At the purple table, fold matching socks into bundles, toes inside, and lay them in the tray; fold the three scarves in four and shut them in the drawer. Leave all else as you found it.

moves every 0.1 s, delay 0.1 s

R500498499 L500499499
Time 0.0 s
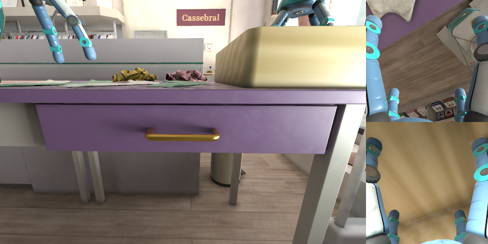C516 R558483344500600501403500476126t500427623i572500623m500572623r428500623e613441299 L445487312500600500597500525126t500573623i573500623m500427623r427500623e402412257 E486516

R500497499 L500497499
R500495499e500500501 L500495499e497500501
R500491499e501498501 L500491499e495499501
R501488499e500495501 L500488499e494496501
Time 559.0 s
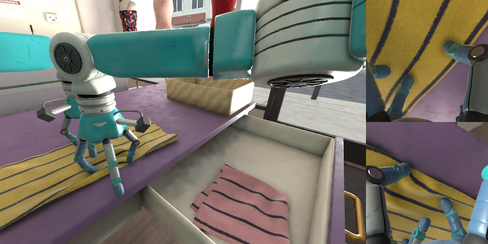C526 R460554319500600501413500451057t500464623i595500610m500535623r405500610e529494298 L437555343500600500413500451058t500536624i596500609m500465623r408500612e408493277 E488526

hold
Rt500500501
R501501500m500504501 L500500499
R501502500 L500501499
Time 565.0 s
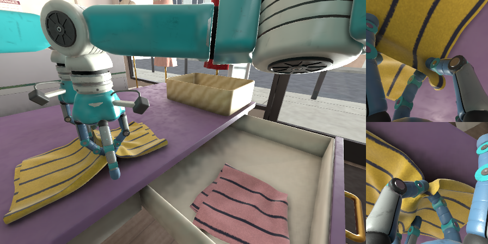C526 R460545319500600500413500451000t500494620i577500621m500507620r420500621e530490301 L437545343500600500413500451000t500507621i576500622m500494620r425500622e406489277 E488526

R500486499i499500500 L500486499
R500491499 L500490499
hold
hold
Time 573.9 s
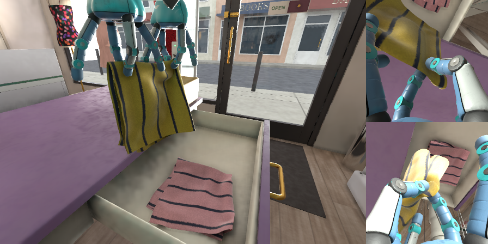C526 R492507353500600500565500424000t500494620i575500622m500506620r419500620e550465312 L473507325500600500565500424000t500507621i576500622m500494620r425500622e415466283 E488526

R495525502501495501500 L500525499501495501500
R494530502501494501500 L499530499501495501500
R494529502502495502500 L499529498502495501500
R495529501504496503500 L500529498504496503500
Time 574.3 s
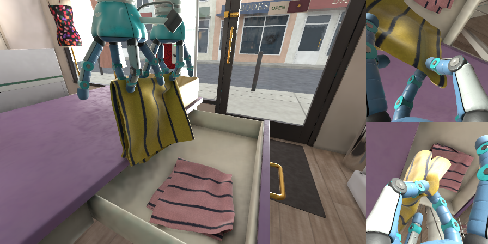C526 R490516354499600501570502428000t500494620i575500622m500506620r419500620e549470311 L472516325499600501569501428000t500507621i576500622m500494620r425500622e415471282 E488526

R496529501505497505500 L500529499506497505500
R498530501507498508500 L499529500508498507500
R499529500509500509500 L499529499509499509500
R501524498508500508500 L501525498507500508500
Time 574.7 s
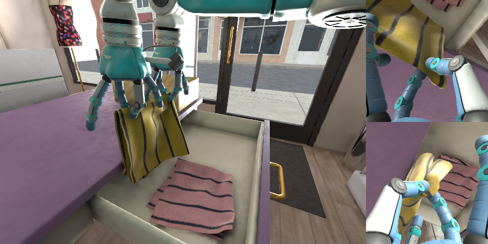C526 R488530355491599508572512432000t500494620i575500622m500506620r418500620e554479312 L472530325491599509572512432000t500507621i576500622m500494620r425500622e415478282 E488526

R503519497505500506500 L503519498505500505500
R506514496 L506514497503500503500
R508510496501500501500 L508510496e508503501
R509508496 L509508495
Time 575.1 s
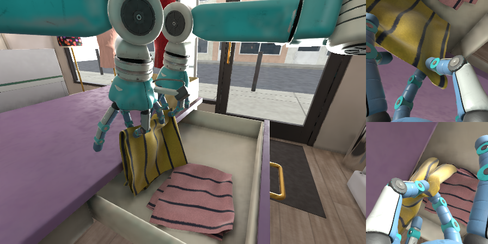C526 R489540354482597516571524434000t500494620i575500622m500506620r418500620e562486311 L473540325482597517571524434000t500507621i576500622m500494620r425500622e418482282 E488526

R509508495 L508507495
R509507495499500499500 L509507495499500499500
R510506496498500497500 L510506495498500497500
R511505495497500497500 L511505495497500497500
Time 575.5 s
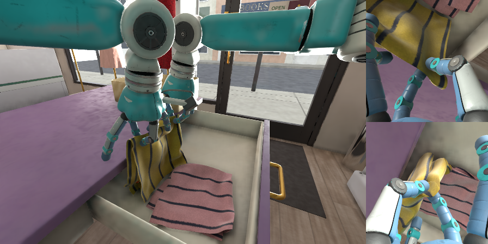C526 R493544352483597516571524434000t500494620i575500622m500506620r418500619e566489311 L477544323483597516571524434000t500507621i576500622m500494620r425500622e421484282 E488526

R511504494497500497500 L511504495497500497500
R511504494496500496500 L511504495497500496500
R511504495496500496500 L510505495497500496500
R511507495497500496500e503499500 L511507494497500496500
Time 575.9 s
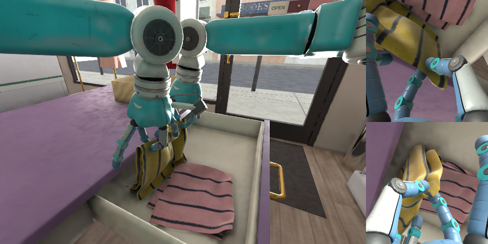C526 R497547350488599511572517432000t500494620i575500622m500506620r418500619e568490311 L482546321488599512572517433000t500507621i576500622m500494620r425500622e423486282 E488526

R513510494497500496500 L513510493496500496500
R513511493496500496500 L514512493496500496500
R513512493496500496500 L513513493496500496500
R513512493496500496500 L513512494496500496500
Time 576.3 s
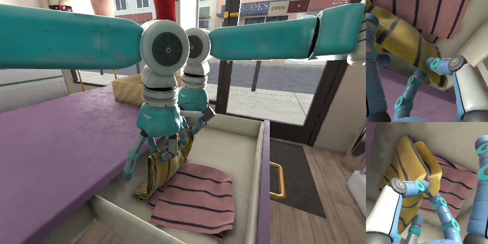C526 R503551348494600506573508432000t500494620i575500622m500506620r418500619e570490311 L487551318494600506573508432000t500507621i576500622m500494620r425500622e427490281 E488526

R513512493496500496500 L513512494497500496500
R513512494496500496500 L514512493497501496500
R513512494496500496500 L513512493497500496500
R514512493497500496500 L513512493496500496500
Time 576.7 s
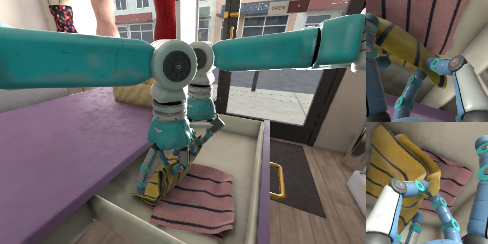C526 R509557345500600500573500432000t500494620i575500622m500506620r418500619e571493310 L493557316500600500573500431000t500507621i576500622m500494620r425500622e431495280 E488526

R514512493497500496500 L513512494496500496500
R513512493496500496500 L514512493496500495500
R513512494496500496500 L513512493496500496500
R513512493496500496500 L513512494497500496500
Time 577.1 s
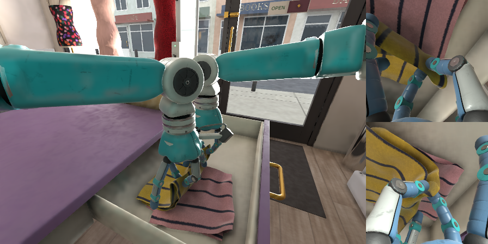C526 R515563342506600494573491432000t500494620i575500622m500506620r418500619e572495309 L499563313507600494573491432000t500507621i576500622m500494620r425500622e435499278 E488526

R513512493496500496500 L513512494497500496500
R513512494496500496500 L513513493496500496500
R513512493497500496500 L513513493496500496500
R513512493497500496500 L513513493496500496500
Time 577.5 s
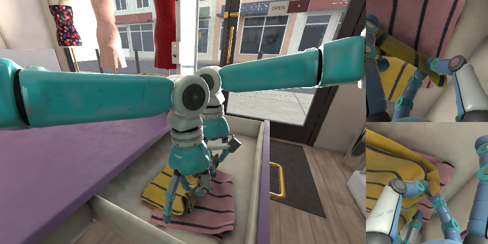C526 R521569340512598488572483433000t500494620i575500622m500506620r417500619e573498308 L505569310512599488572483433000t500507621i576500622m500494620r425500622e440503276 E488526

R512511494497500496500 L513511493497500496500
R508506496498500497500 L508506496
R503501498499500499500 L502501498500500499500
hold
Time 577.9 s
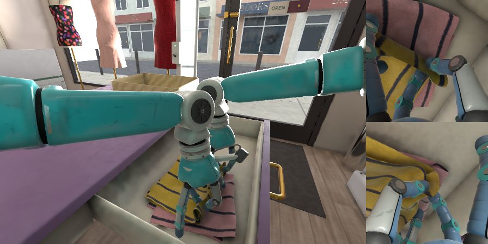C526 R526574337518597484571476433000t500494620i575500622m500506620r417500619e574500307 L510574308517597484571476434000t500507621i576500622m500494620r425500622e444506274 E488526

hold
hold
R501501499499499499500 L502501499499499499500
R502504498498498498500 L504504498498499498500
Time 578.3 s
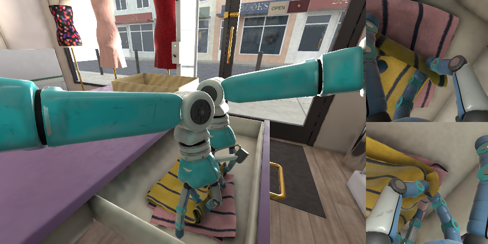C526 R526574337518597483571476433000t500494620i575500622m500506620r417500619e574500307 L510574308518597484571476434000t500507621i576500622m500494620r425500622e444506274 E488526

R502505498498498497500 L505505496497499497500
R503505498498499497500 L506505496497498497500
R503505498497499497500 L505505496497498497500
R503505498497498497500 L504505497498499497500
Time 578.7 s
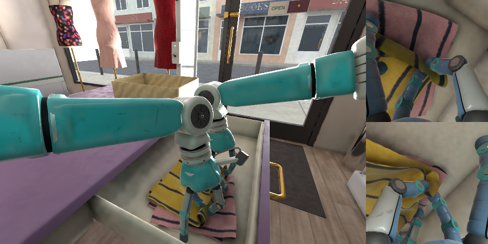C526 R527577337522596481571471436000t500494620i575500622m500506620r417500619e571501306 L512577307522596480571471436000t500507621i576500622m500494620r425500622e446508272 E488526

L503503498
hold
hold
hold
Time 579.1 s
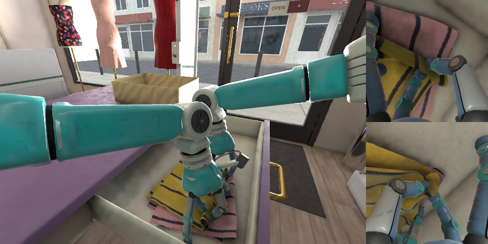C526 R528579336525594478571467438000t500494620i575500622m500506620r417500619e568502306 L514579306525595479571467438000t500507621i576500622m500494620r425500622e447509271 E488526

Lt500504499m500496503
Lt500511501
Lt500512501
Lt500514502
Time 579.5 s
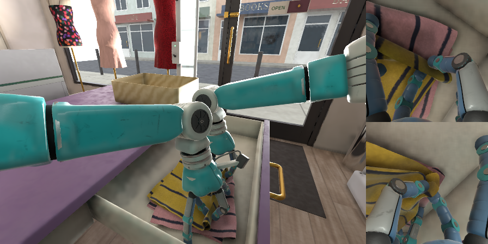C526 R528578336525595479571467438000t500494620i575500622m500506620r417500619e568502306 L514579306525595479571468438008t500513621i576500622m500492622r425500622e447509271 E488526

Lt500515502
Lt500512501
hold
Lm500499500
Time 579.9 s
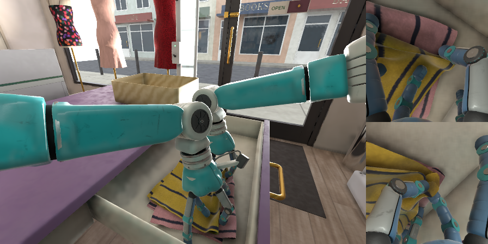C526 R528578336525595479571467438000t500494620i575500622m500506620r417500619e568502306 L514579306525595479571468438026t500530623i576500622m500491623r425500622e447509271 E488526

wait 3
Rt500496503m500505500
Rm500506500
Rm500506500
Rm500508501
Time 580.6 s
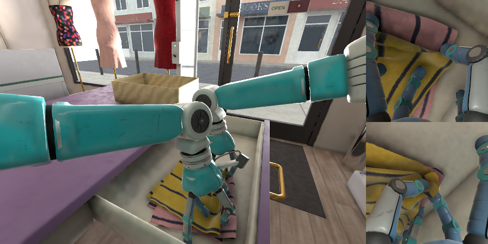C526 R528578336525595479571467438004t500492622i575500622m500509620r417500619e568502306 L514579306525595479571468438028t500531623i576500622m500490623r425500622e447509271 E488526

Rm500509502
Rt500499500m500509502
Rm500509501
Rm500509501
